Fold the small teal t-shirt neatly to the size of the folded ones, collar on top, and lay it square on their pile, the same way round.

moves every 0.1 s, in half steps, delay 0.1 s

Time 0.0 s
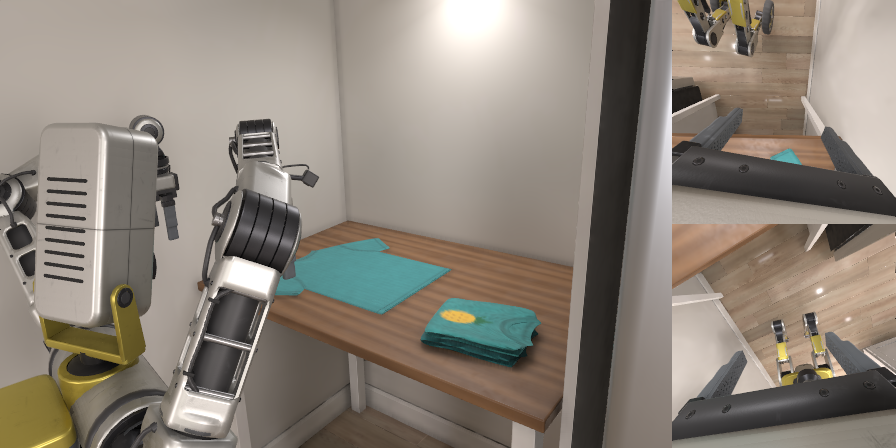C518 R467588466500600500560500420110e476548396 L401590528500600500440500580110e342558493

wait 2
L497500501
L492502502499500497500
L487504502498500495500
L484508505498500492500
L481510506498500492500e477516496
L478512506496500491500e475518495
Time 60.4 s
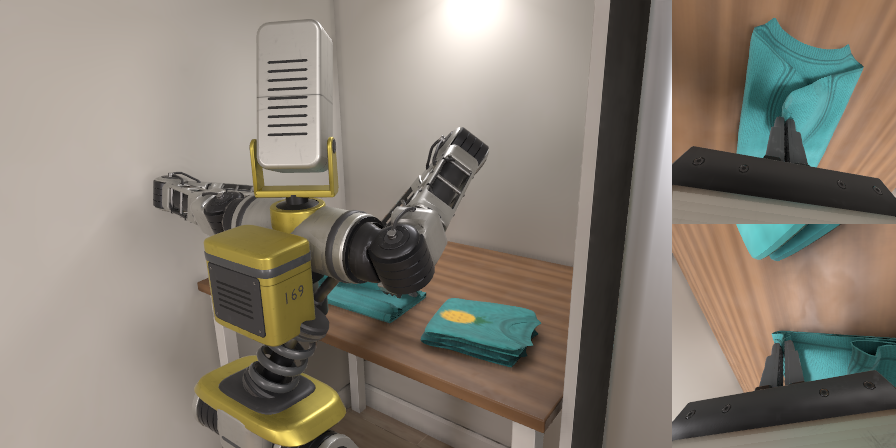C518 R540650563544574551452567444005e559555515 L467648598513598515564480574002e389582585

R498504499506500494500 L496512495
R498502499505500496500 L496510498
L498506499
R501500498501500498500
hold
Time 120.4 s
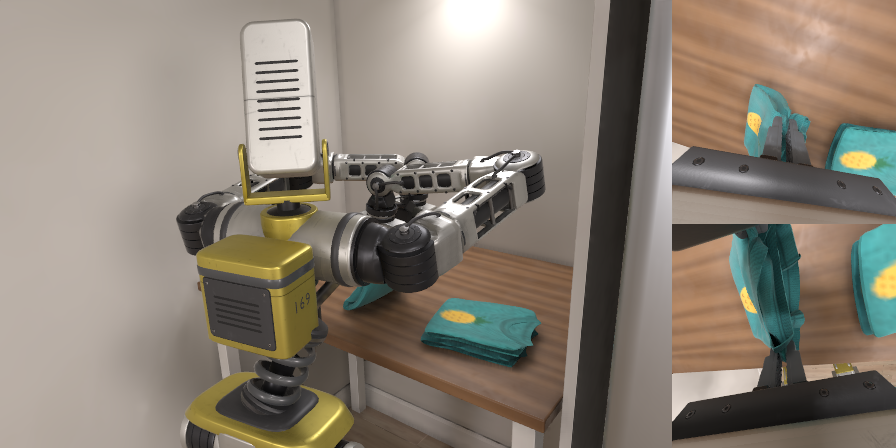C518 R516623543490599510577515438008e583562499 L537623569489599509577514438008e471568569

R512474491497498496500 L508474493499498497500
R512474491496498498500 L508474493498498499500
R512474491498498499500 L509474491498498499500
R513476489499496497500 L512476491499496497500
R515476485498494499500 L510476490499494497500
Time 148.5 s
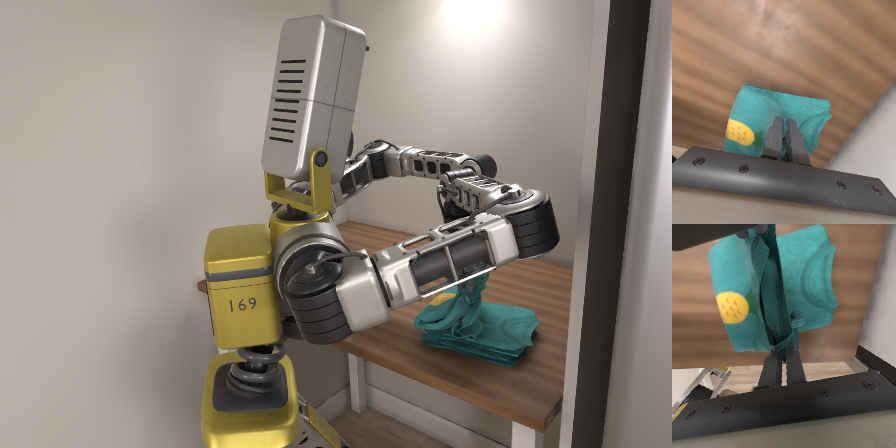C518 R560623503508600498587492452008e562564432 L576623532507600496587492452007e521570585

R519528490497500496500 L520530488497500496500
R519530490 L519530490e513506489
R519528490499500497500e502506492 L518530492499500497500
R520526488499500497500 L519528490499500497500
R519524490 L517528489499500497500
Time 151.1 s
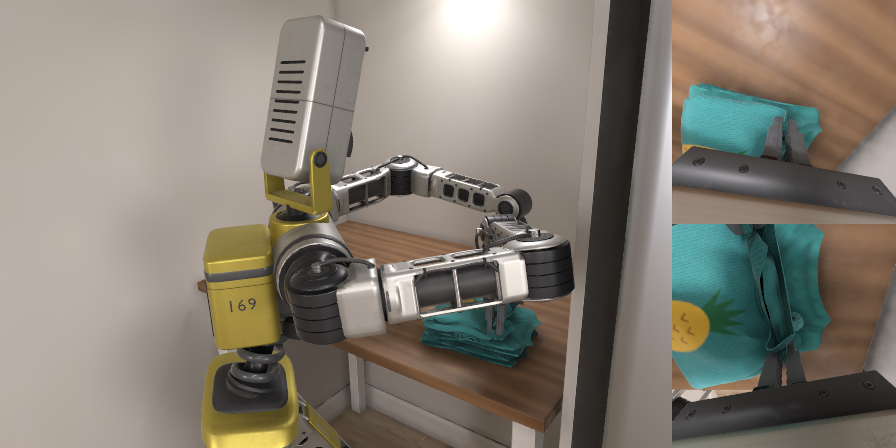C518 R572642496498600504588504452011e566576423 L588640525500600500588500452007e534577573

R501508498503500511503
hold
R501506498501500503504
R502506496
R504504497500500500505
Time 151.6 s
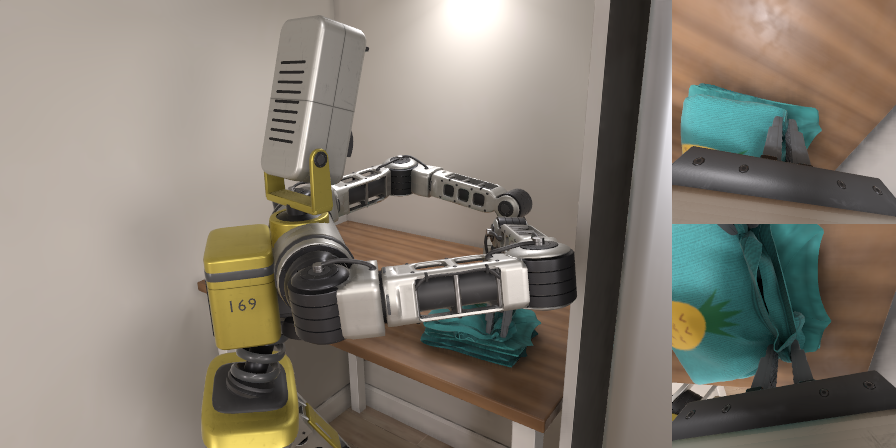C518 R573643496493600507587509452018e566578422 L588640525500600500588500452007e534576573

R504504497
R504504497498500499505
R506504497
R506504497499500502505
R506504497
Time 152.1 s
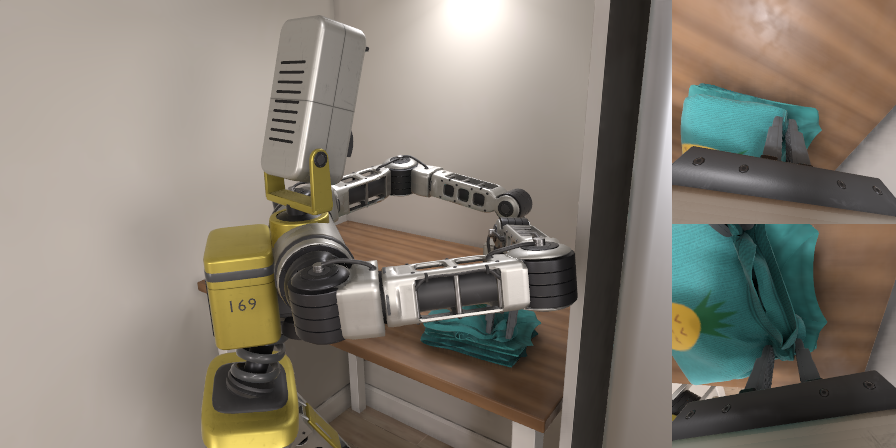C518 R574643495492600506587510452033e566578421 L588640525500600500588500452007e534576573

R505504496500500500504
R506504497
R506502497498500499505
R505502496
R504504497498500499505
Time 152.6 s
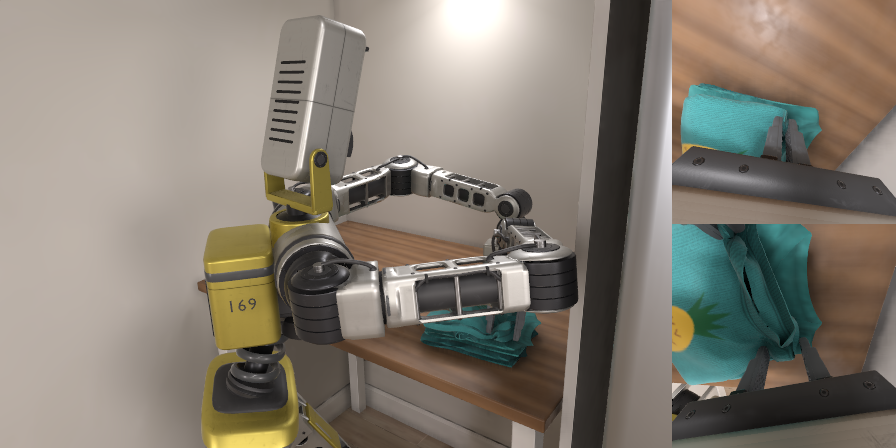C518 R576643494493600506587509452043e566578421 L588640525500600500588500452007e534576573

R504504497
R503502499
hold
hold
R501504498
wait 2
R503498499499500497500 L500496500
R503494499498500495500 L500494500
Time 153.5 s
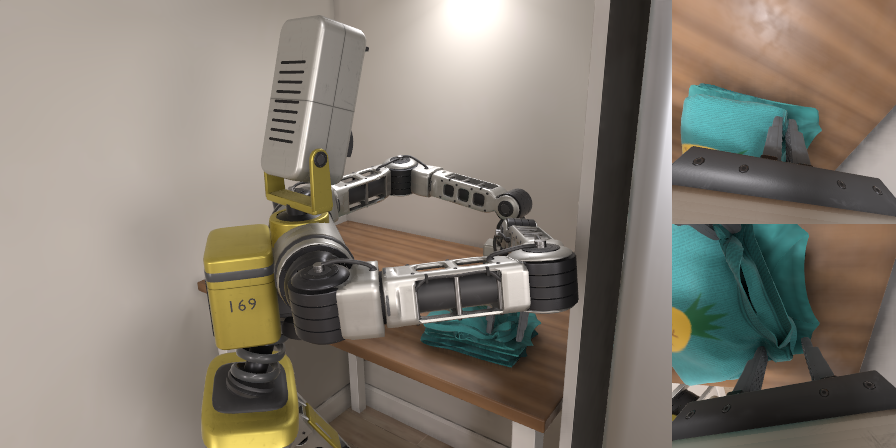C518 R576643494493600506587509452048e566578420 L588639525500600500588500452007e534576573

R502490501497500494500 L499492502
R499490502494500494500 L499490502
R499488502496500495500 L499490502
R500488500498500495500 L497490501
R502488501498500495500 L497490501
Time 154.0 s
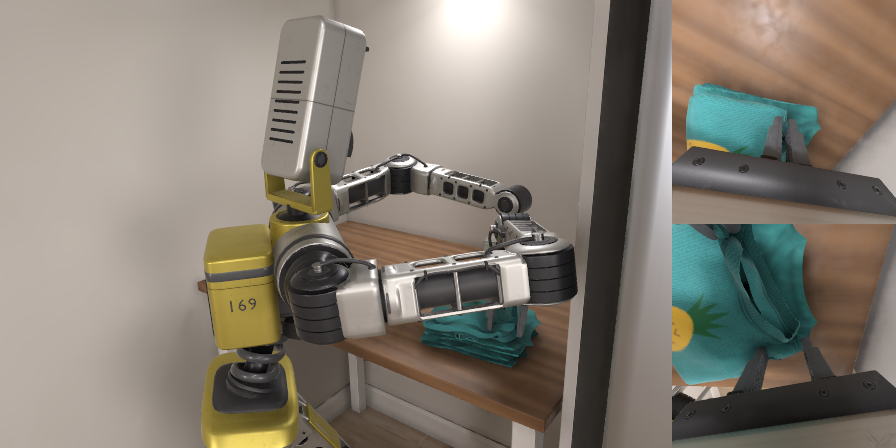C518 R576640494498600503588503452048e566576422 L588637526500600500588500452007e533575573

R502490501497500494500 L500492500
L500496500
hold
hold
R499500502
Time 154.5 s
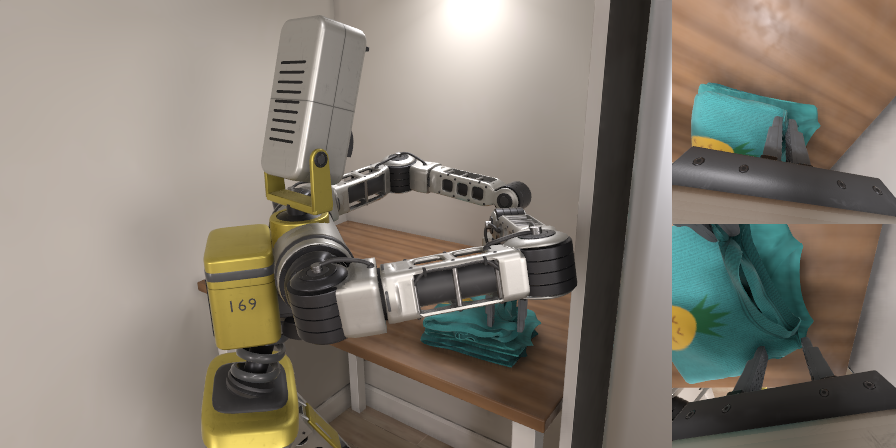C518 R577639494501600502588500452048e565574422 L587636526500600500588500452007e533575573

hold
R500502500
R500506500500500500495
hold
R497502501
hold
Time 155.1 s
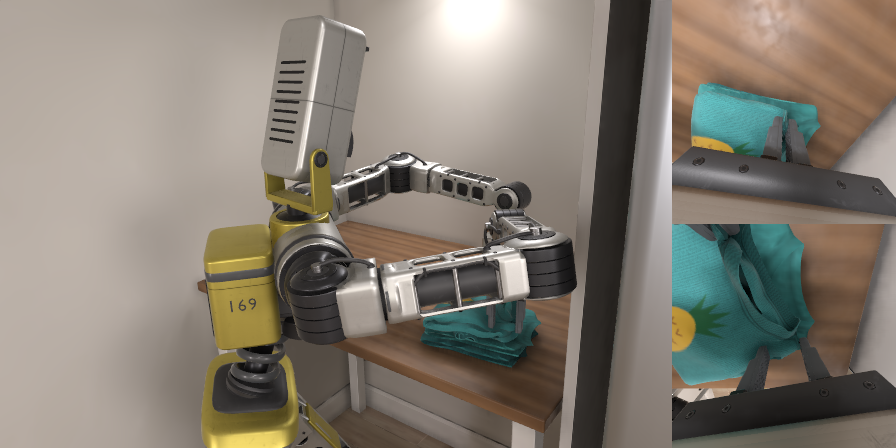C518 R577640494501600502588500452043e565575423 L587636526500600500588500452007e533575573

R500500500500500500495
R499500502
R496500503500500500495
R495500502
R495500502500500500495
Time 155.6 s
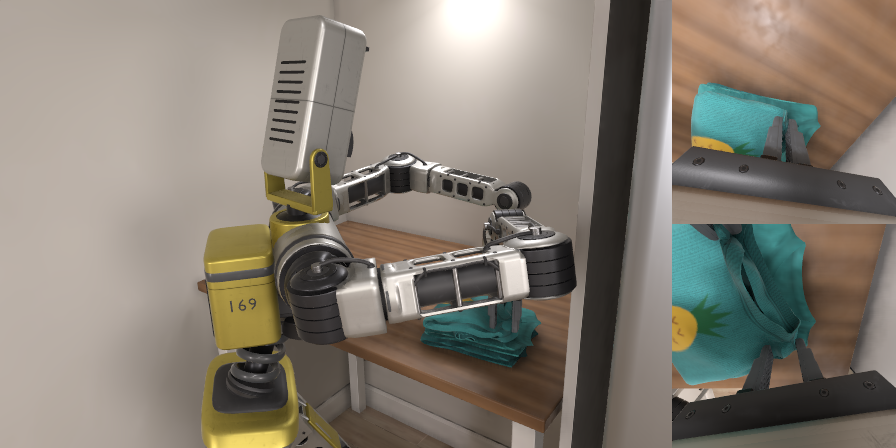C518 R576640495501600502588500452033e565575423 L587636526500600500588500452007e533575573

R494500503
R493500505500500500495
R493500505
R495500504500500500496
R495500504
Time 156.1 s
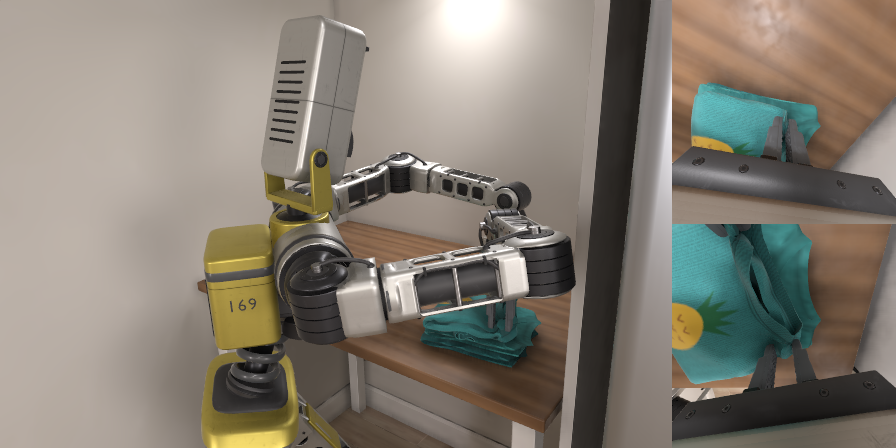C518 R574640496501600502588500452019e565574424 L587636526500600500588500452007e533575573

R494500503500500500495
R494500503
R495500502500500500495
R496500503
R497500501
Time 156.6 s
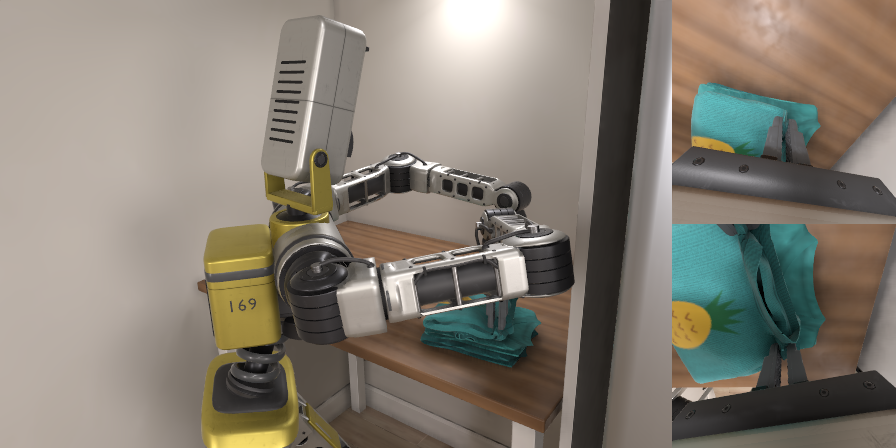C518 R573639496501600502588500452010e565574424 L587636526500600500588500452007e533575573

R497500501500500500495
R497500501500500500495
hold
hold
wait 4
R500488500 L499488502
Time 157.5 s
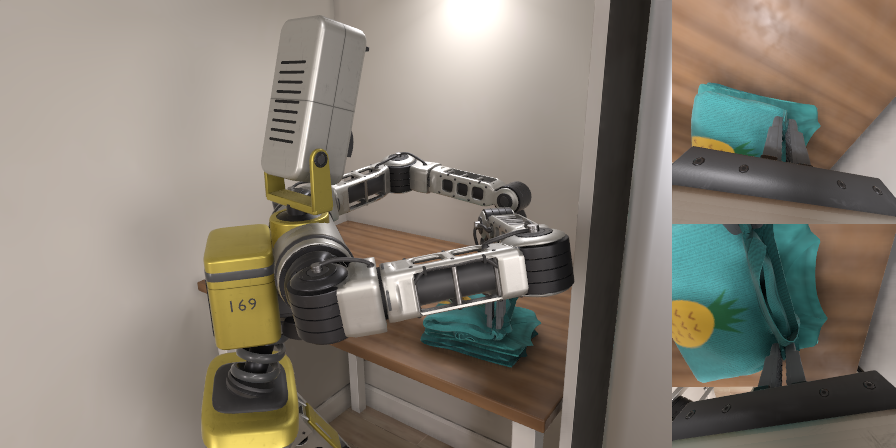C518 R572639497501600502588500452007e565574424 L587636526500600500588500452007e533575573

R497476501 L497478501
R496468503 L497472501
R496468503 L497472501e498482499
R496470503 L497472501e495478502
R497470501 L496474503e498484499
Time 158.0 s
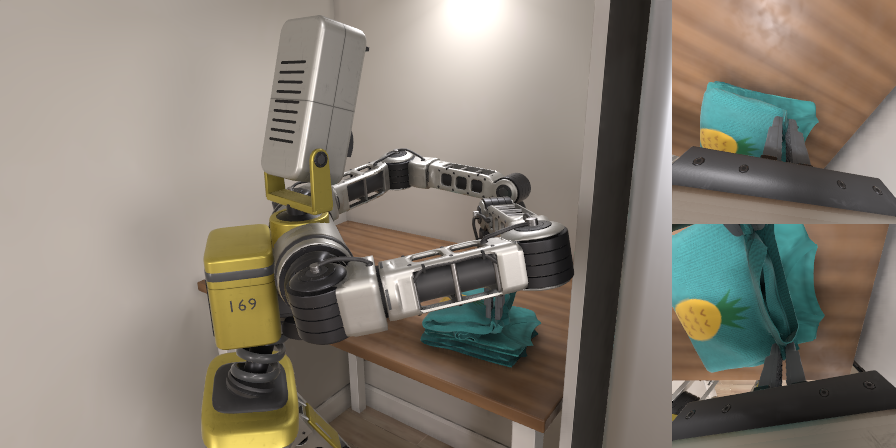C518 R571632497501600502588500452007e565570424 L587629526500600500588500452007e532571574

R497470501 L496474503
R496470503 L499474502
R496470503 L497472501
R496468503 L497472501
R497468501 L496474503
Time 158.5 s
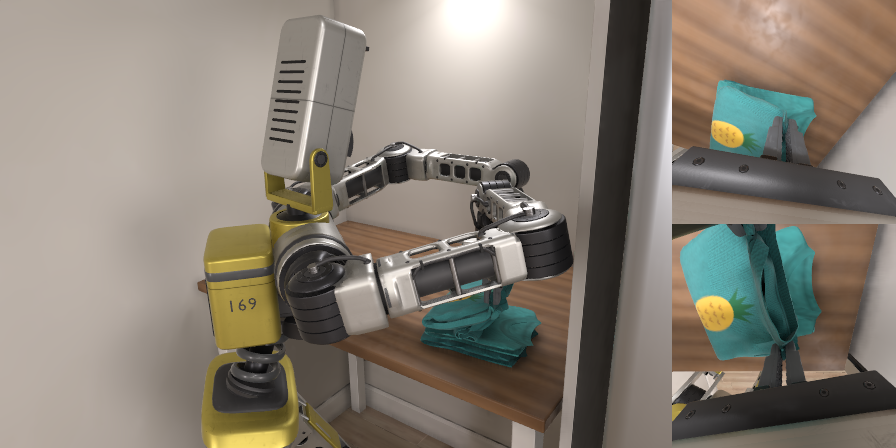C518 R570624497501600502588500452007e564566425 L586622526500600500588500452007e531568574

R497472501 L499476502
R499484502 L499484502
R499494502
hold
hold
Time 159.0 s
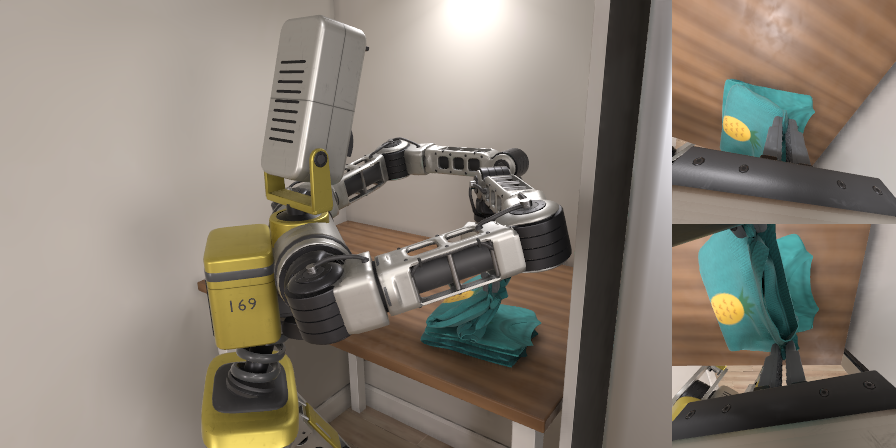C518 R570619498501600502588500452007e563564425 L586618527500600500588500452007e531567574

R504522497 L503520499
R506542497e504514497 L505540496
R506546497 L506544497
R504538497 L504538497
R503532499 L503530499
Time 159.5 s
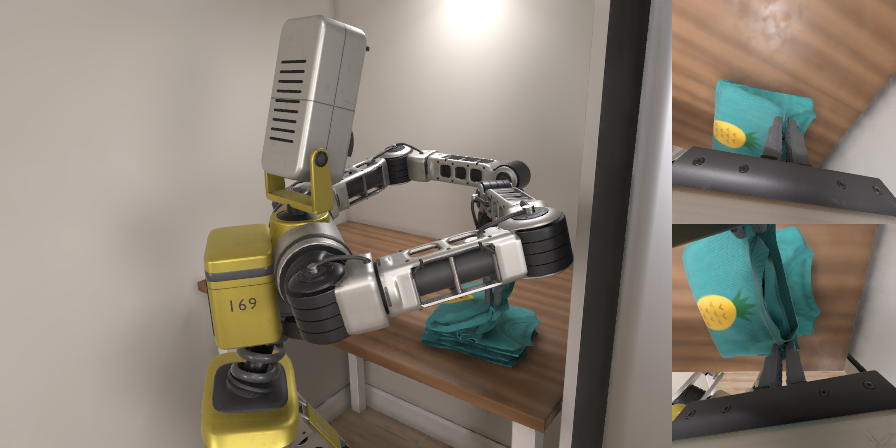C518 R571628497501600502588500452007e564568425 L587626526500600500588500452007e532571574

R504526497 L504526497
R501518498 L504518497
R501510498500500500507 L501510498
R500504500 L500504500
hold
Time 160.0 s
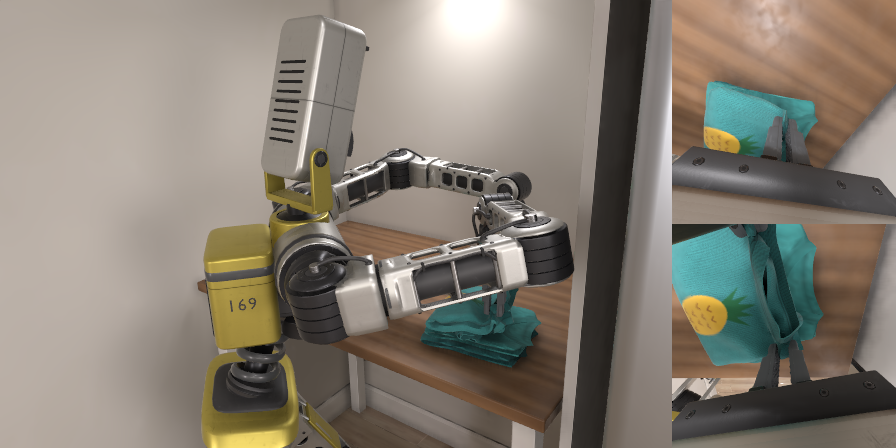C518 R571632497501600502588500452014e565570424 L587631526500600500588500452007e533573573

hold
R500500500
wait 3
R500500500500500500493
R500500500500500500493
hold
hold
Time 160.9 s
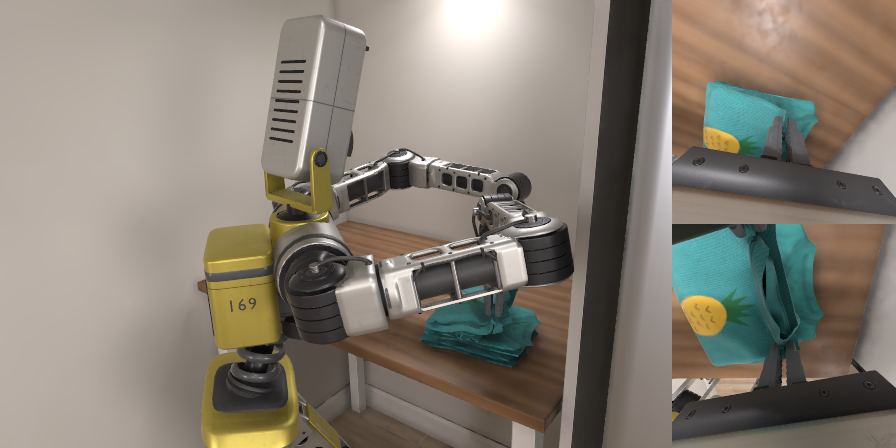C518 R571633497501600502588500452008e565570424 L587631526500600500588500452007e533573573

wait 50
R500500500500500500507
hold
hold
hold
hold
hold
hold
hold
hold
hold
hold
hold
hold
hold
hold
hold
hold
hold
hold
hold
hold
hold
hold
hold
hold
hold
hold
hold
hold
hold
hold
hold
hold
hold
hold
hold
hold
hold
hold
hold
hold
hold
hold
hold
hold
hold
hold
hold
hold
hold
R500500500500500500505
hold
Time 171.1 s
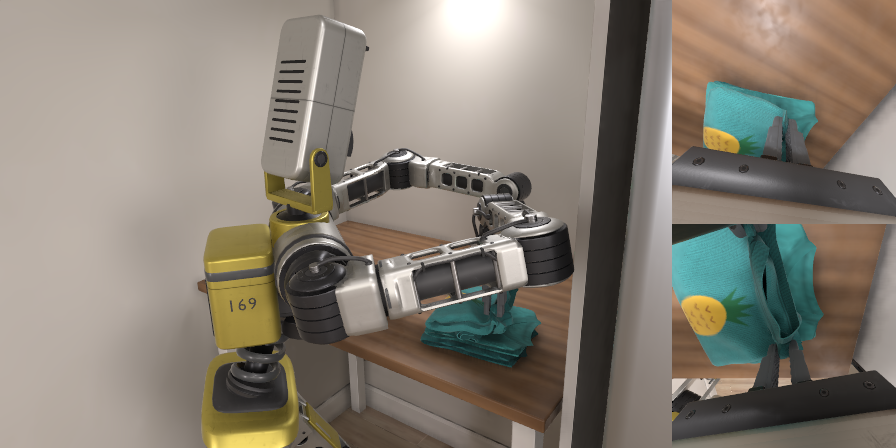C518 R572633497501600502588500452020e565570424 L587631526500600500588500452007e533573573

hold
hold
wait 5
R500500500500500500490
R500500500500500500490
R500500500500500500491
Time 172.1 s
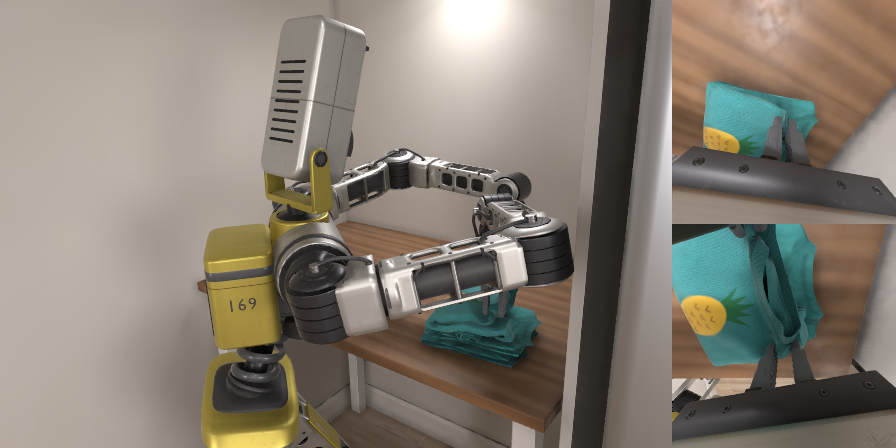C518 R572633497501600502588500452010e565570424 L587631526500600500588500452007e533573573

R500500500500500500495
hold
hold
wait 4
R500496500 L500496500e502490496
R500488500e500486500 L500488500e501480498
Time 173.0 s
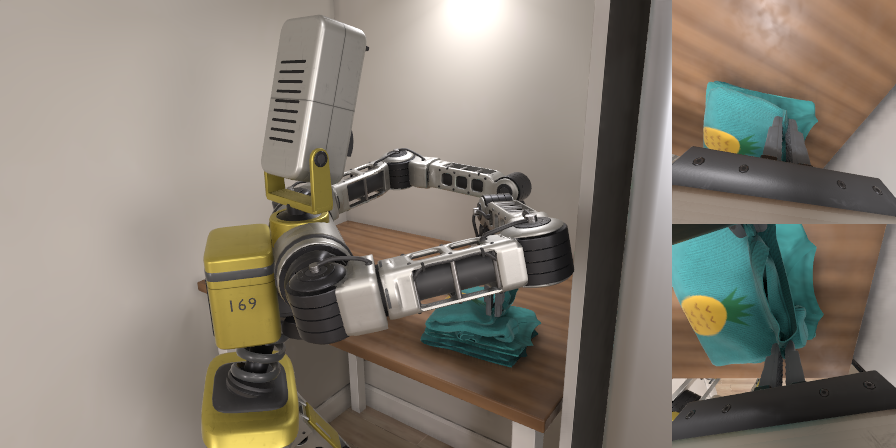C518 R571632497501600502588500452006e565570424 L587631526500600500588500452007e533572573

R500474500e500472500 L500474500e500472500
R500462500e500462500 L500462500e500462500
R500452500e500454500 L500452500e500454500
R500444500e498448499 L500444500e500450500
R500446500e500450500 L500446500e500452500
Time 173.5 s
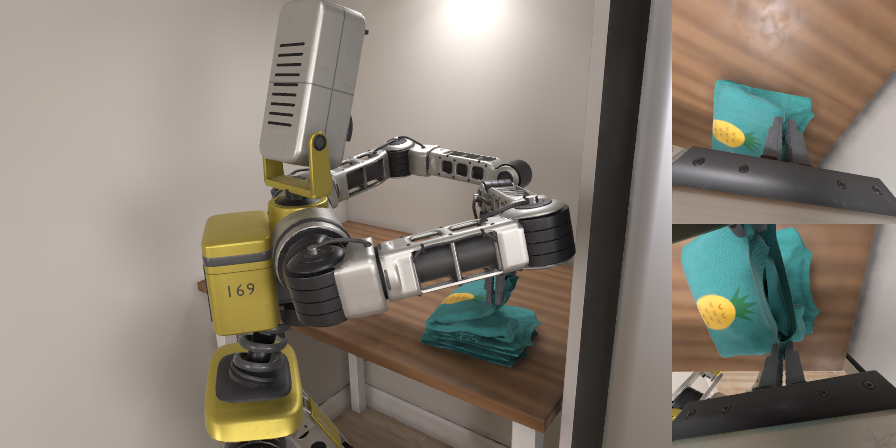C518 R571621497501600502588500452006e565559424 L587619526500600500588500452007e533561573

R500452500e500454500 L500450500e500452500
R500458500e500456500 L500456500e500454500
R500456500e500456500 L500456500e500456500
R500458500e500456500 L500458500e500458500
R500458500e500456500 L500458500e500456500
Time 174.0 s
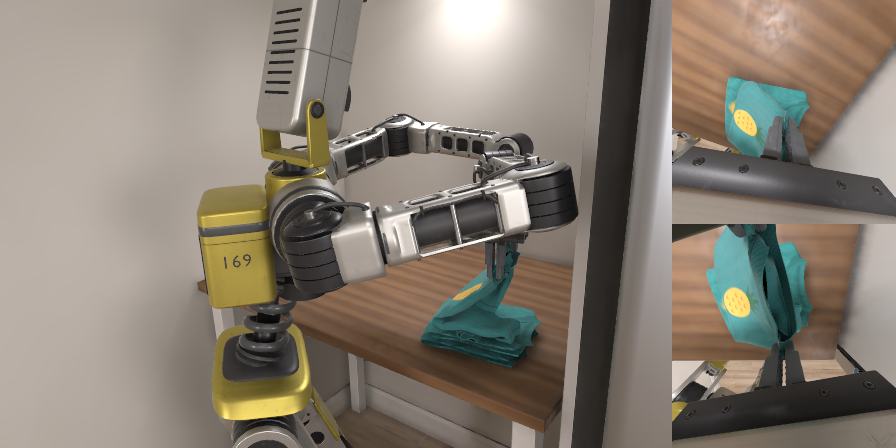C518 R572608497501600502588500452006e565547424 L587606526500600500588500452007e533549573

R500456500e500456500 L500458500e500456500
R500456500e500456500 L500456500e500456500
R500458500e500458500 L500458500e500456500
R500466500e500462500 L500466500e500460500
R500478500e502472501 L500478500e500472500
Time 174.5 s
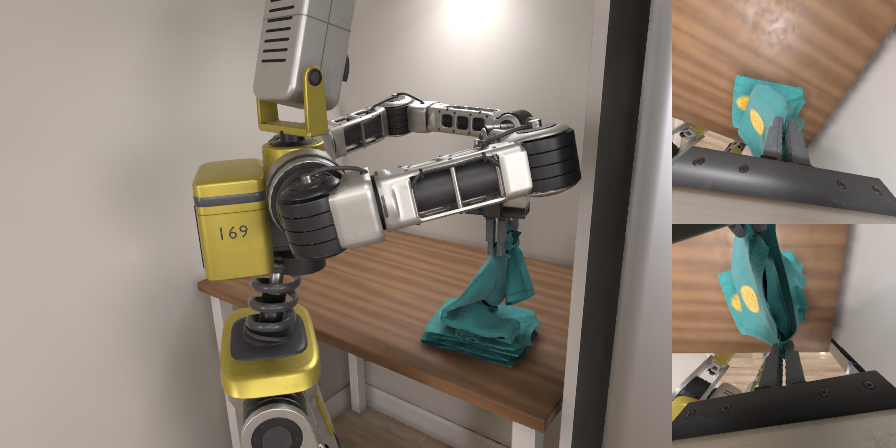C518 R572597497501600502588500452006e565536424 L587595526500600500588500452007e533537573

Re501490498
hold
hold
hold
hold
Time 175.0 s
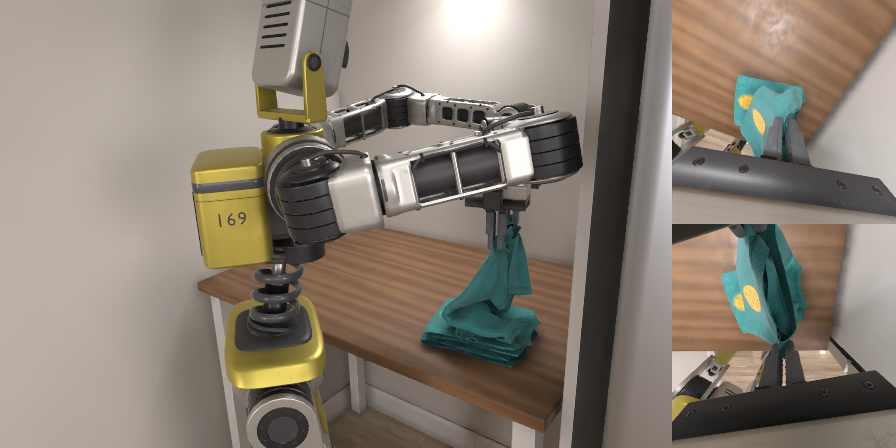C518 R572596497501600502588500452006e565534424 L587595526500600500588500452007e533536573

hold
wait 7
R504486497 L504486497501500498500
R506470497499500497500 L506470497502500496500
R509464496497500496500 L507464495503500495500
R507466495497500496500 L507466495503500495500
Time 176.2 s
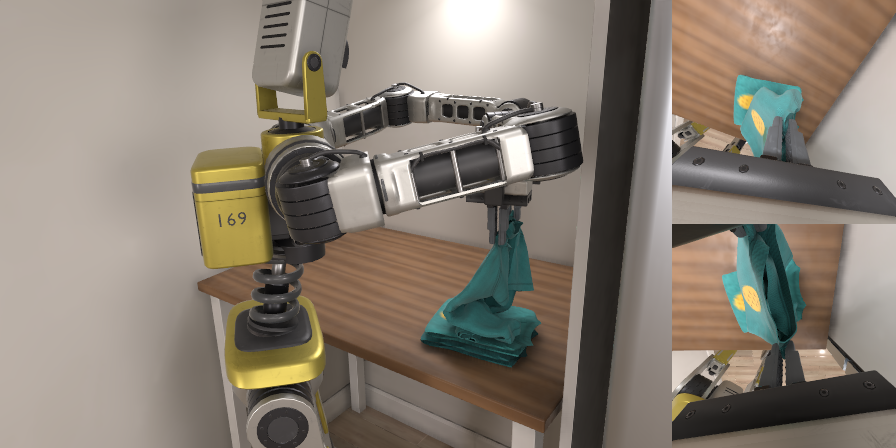C518 R572592496502600501588499452006e564532424 L588590525502600501588499452007e533534572

R507466495 L509468496501500494500
R508466493500500496500 L509468496501500494500
R510468494498500495500 L507468495501500494500
R509468496497500496500 L507466495
R509468496497500496500 L509468496502498496500
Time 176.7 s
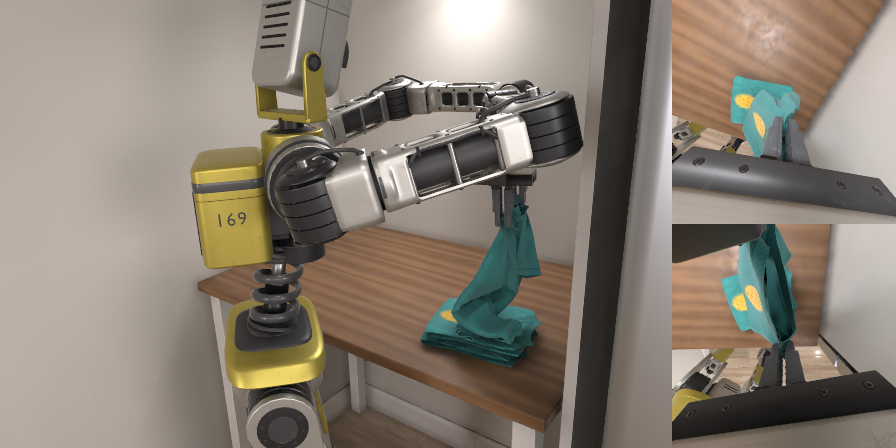C518 R575583495506600500588495452006e563527423 L590582524507600502588494452007e533530571

R509468496 L510470494503500495500e501480489
R507470495497500496500 L509470496501500494500e497476494
R508470493498500495500 L509470496501500494500e499482493
R509470496 L509470496
R509470496499500497500 L507470495502500496500
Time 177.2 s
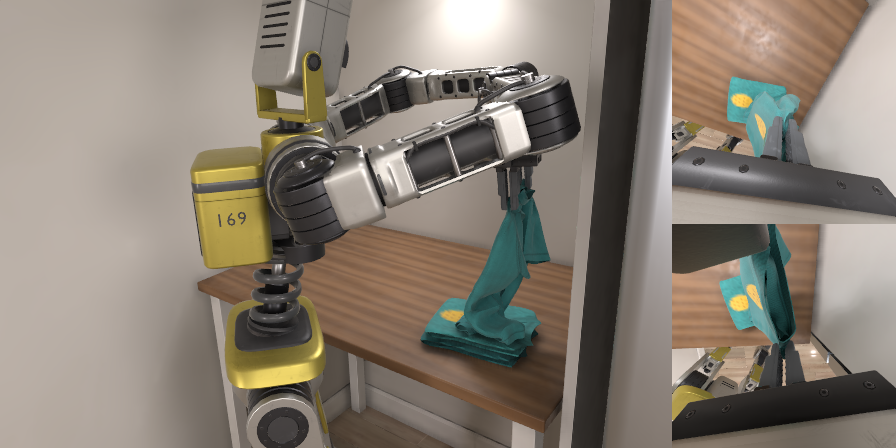C518 R577574494509600499587491452006e562523423 L593573523512599504587491452007e533525569

R509470496499498497500 L507470495500500496500
R507470495499498497500 L509470496
R508472493499500497500 L509472496499500497500
R510472494499500497500 L510472494
R509472496500500496500e491478500 L508472493500498496500
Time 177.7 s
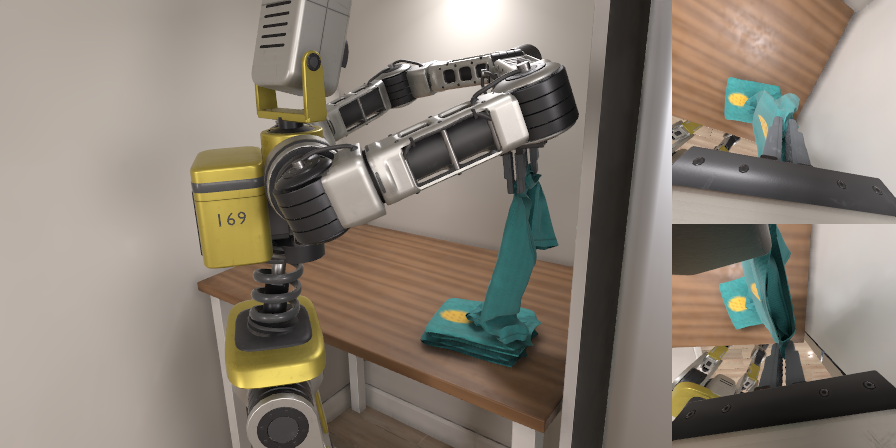C518 R580567492511599498587489453006e561519422 L595566521515599504587489452007e534522566

R509472496 L507472495
R507472495499500497500 L509472496500500496500
R509472496499500497500 L509472496
R509472496499500497500 L509474496501500498500
R507472495499500497500 L510472494499500497500
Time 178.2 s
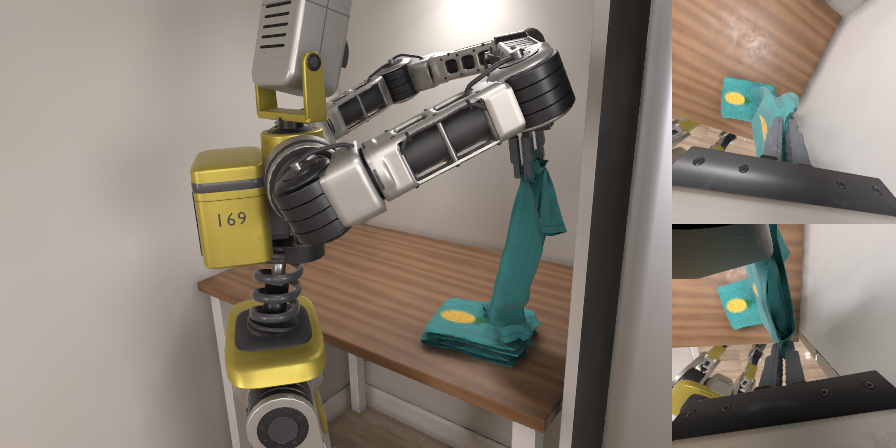C518 R582558491514599498587487453006e559515422 L598557520518598504587486453007e534519563

R508474493499500497500 L510472494500500496500
R510474494500500496500 L507474495
R509474496 L509476496502500496500e499482486
R509474496499500497500 L509476496500500496500
R510476494499500497500 L510474494
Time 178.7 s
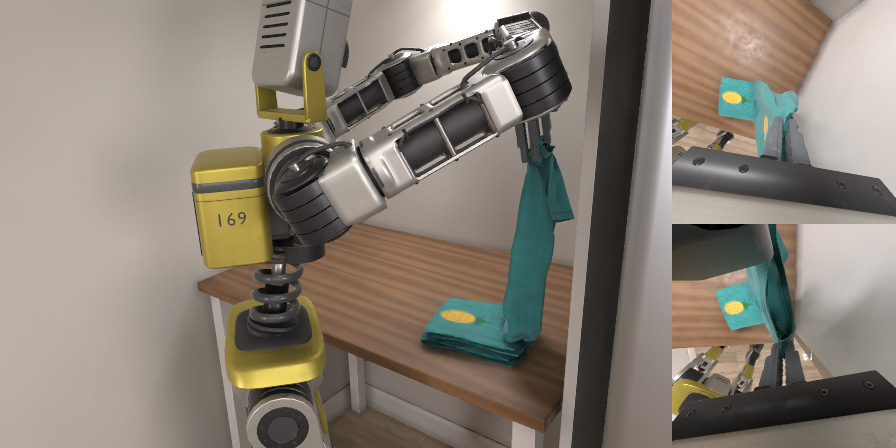C518 R584552490517599498587485453006e557512422 L600551519521598505587484452007e534515560

R509478496499500497500 L507476495499500497500
R506486497499500497500 L505486496
hold
hold
L502500501
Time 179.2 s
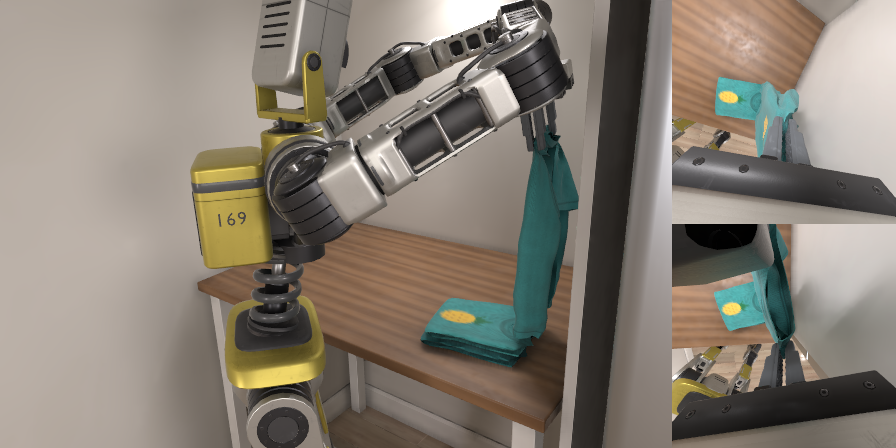C518 R586548489518598498587483453006e557511423 L602547518522597504586482453007e535514558

hold
hold
hold
hold
hold
